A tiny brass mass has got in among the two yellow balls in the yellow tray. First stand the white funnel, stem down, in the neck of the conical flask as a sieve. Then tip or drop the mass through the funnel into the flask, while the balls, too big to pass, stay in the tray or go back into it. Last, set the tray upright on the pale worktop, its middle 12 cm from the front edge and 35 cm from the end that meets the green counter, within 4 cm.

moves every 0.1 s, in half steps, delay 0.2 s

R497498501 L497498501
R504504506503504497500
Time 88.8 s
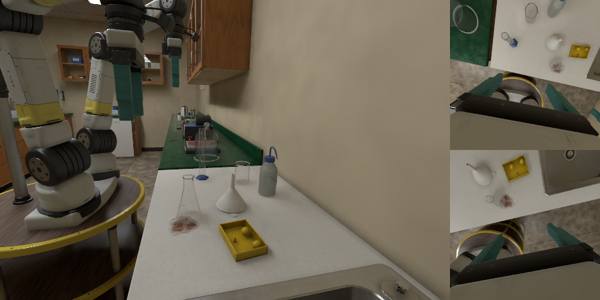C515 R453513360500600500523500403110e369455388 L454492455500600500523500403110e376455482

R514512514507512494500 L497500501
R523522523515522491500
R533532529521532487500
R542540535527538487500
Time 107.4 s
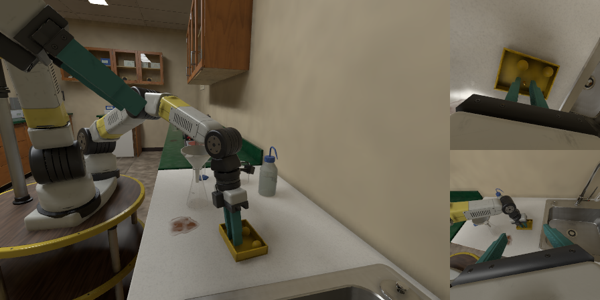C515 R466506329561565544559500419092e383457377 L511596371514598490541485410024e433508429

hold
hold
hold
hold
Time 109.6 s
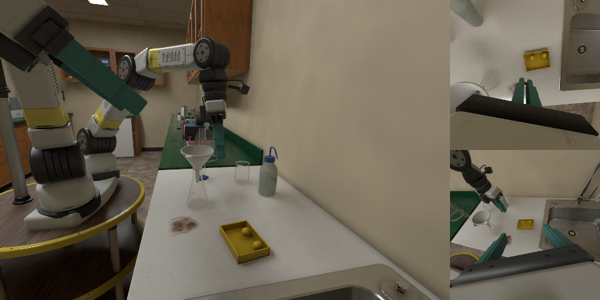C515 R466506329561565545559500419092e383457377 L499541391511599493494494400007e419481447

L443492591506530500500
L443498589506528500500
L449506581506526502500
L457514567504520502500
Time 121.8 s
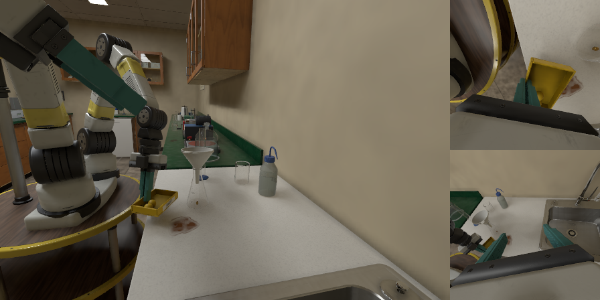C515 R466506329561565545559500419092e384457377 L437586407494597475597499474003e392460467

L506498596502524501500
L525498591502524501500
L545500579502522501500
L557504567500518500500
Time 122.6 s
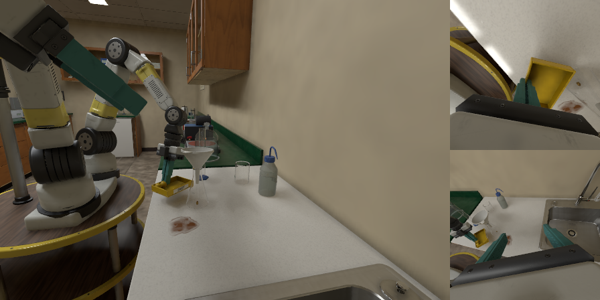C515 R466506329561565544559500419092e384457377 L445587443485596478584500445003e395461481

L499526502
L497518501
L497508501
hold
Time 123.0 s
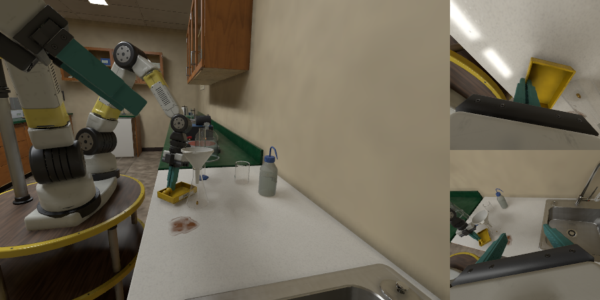C515 R466506329561565544559500419092e384457377 L448595445486597479584500445003e402464480

hold
hold
hold
L500500500
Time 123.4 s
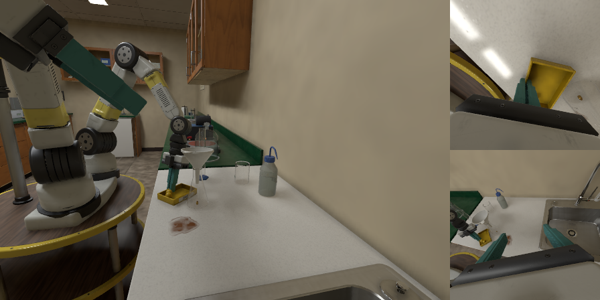C515 R466506329561565544559500419092e384457377 L448596444486597479584500445003e403464480

hold
L497500501
hold
hold
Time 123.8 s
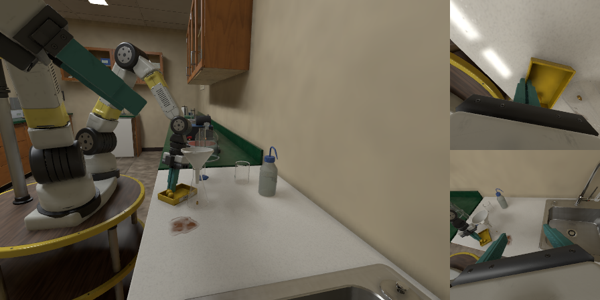C515 R466506329561565544559500419092e384457377 L449596444486597479584500445003e403464480

L497500501500500500521
hold
hold
hold
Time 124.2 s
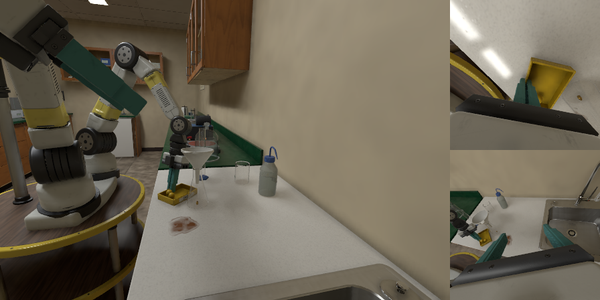C515 R466506329561565544559500419092e384457377 L448596444486597479584500445003e403464480

hold
hold
L497490501
L497474501
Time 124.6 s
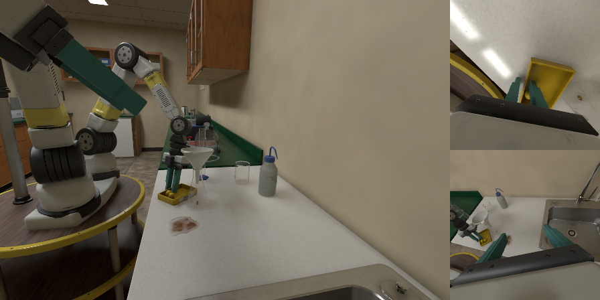C515 R466506329561565544559500419092e384457377 L448596444486597479584500445024e403464480

L497454501
L497434501
L497424501
L497426501
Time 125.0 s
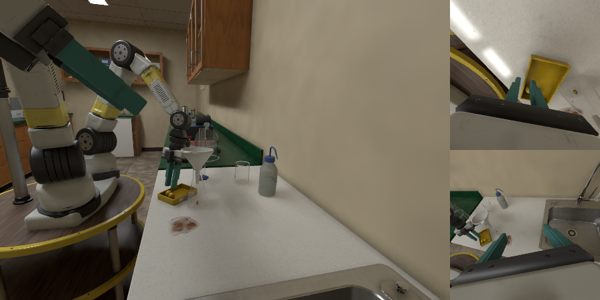C515 R466506329561565544559500419092e384457377 L448589444486597479584500445024e399463481

L497436501
L499452502
L497472501
L497488501
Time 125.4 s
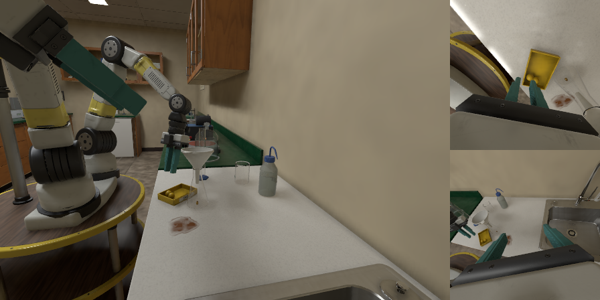C515 R466506329561565544559500419092e384457377 L448574444487597479584500445024e389459483

hold
hold
hold
hold
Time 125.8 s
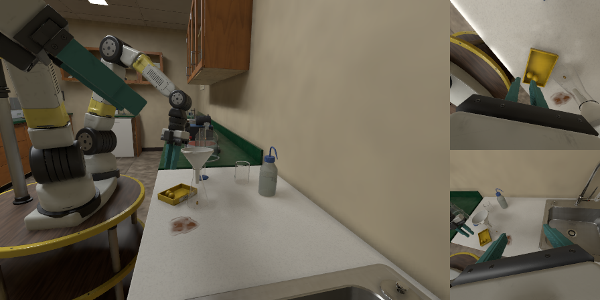C515 R466506329561565544559500419092e384457377 L448571444486597479584500445024e387458483

hold
hold
hold
hold
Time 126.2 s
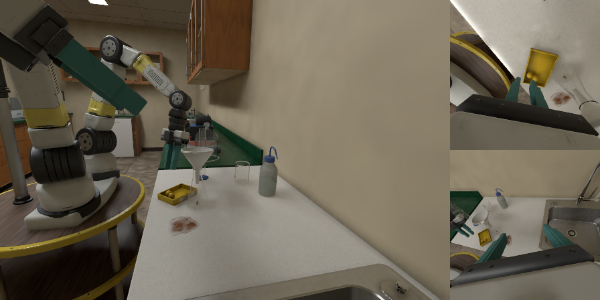C515 R466506329561565544559500419092e384457377 L448571444486597479584500445024e387458483

hold
hold
hold
hold
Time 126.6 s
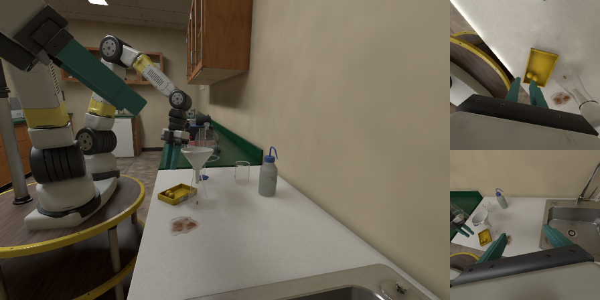C515 R466506329561565544559500419092e384457377 L448571444486597479584500445024e387458483

done
